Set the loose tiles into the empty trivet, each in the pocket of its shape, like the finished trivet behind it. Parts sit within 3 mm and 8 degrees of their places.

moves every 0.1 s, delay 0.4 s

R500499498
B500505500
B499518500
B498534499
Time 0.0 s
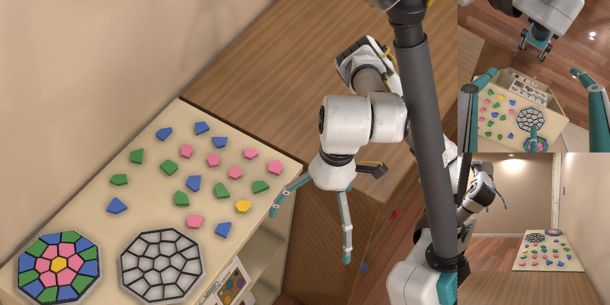C552 R545773430500600500439500421175t500404700i583548700m417548700e571743505

B497544499
B497544499
B498532500
B500514501
R507498508 B509501507
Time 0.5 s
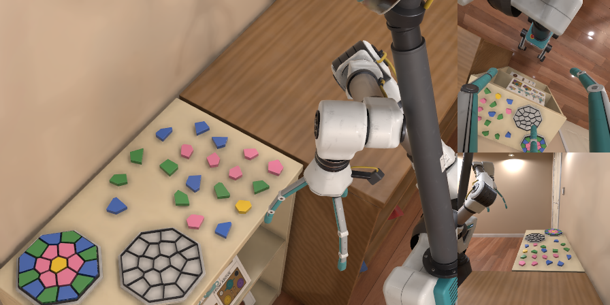C552 R541773424500600499439499421175t500404700i583548700m417548700e567743499

B524500517
B539505529
B550511538
B557514543
B558514543
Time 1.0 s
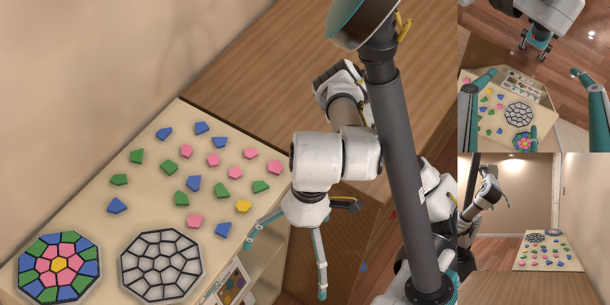C552 R532773412500600500440500420175t500404700i583548700m417548700e559743489

B554511540
B544508533
B531504523
B514502511
hold
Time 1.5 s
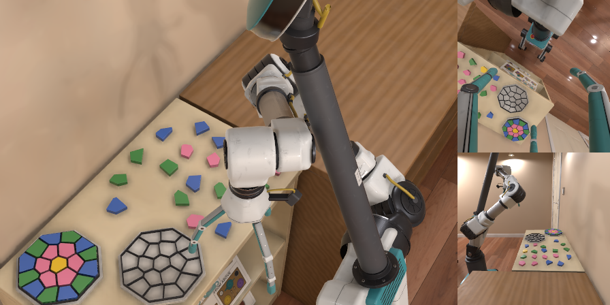C552 R503774412500600500452500412175t500404700i583548700m417548700e522743491

hold
hold
hold
hold
hold
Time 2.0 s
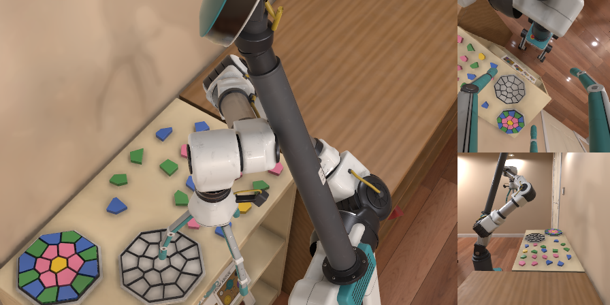C552 R493773411500600500457500410175t500404700i583548700m417548700e503743490

R500500498
hold
R500500499e499503504
Re500501504
Re501499505
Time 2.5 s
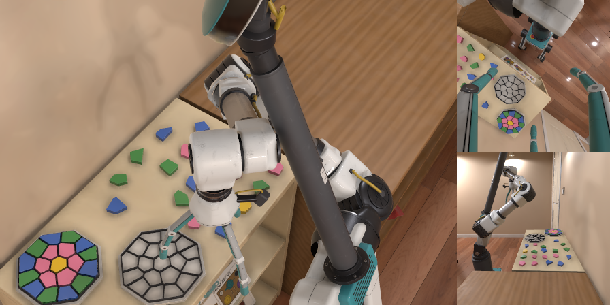C552 R493773411500600500457500410175t500404700i583548700m417548700e503743490

hold
Re502498505
R500501499e503497506
Re505494506
Re505494506
Re505494506
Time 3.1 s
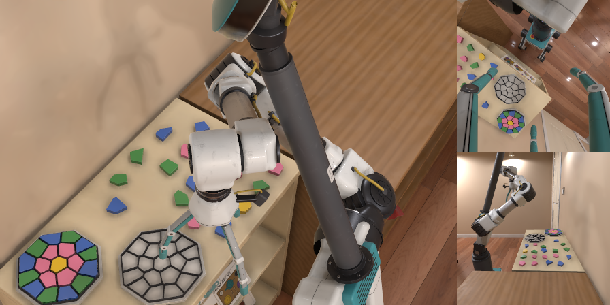C552 R493773411500600500457500410175t500404700i583548700m417548700e504742491

Re505494506
Re505494506
Re506492506
Re507491506
Re508490506
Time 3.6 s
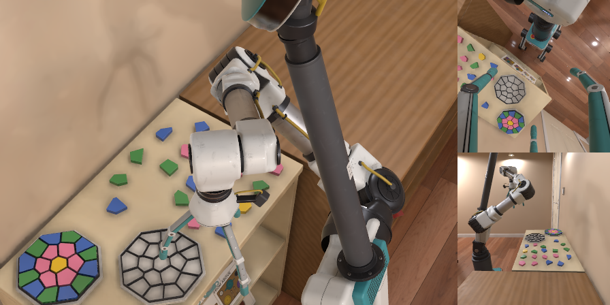C552 R493774411500600500457500410175t500404700i583548700m417548700e506739492

Re507492506
Re507491505
Re507491505
Re507489504
Re508489505
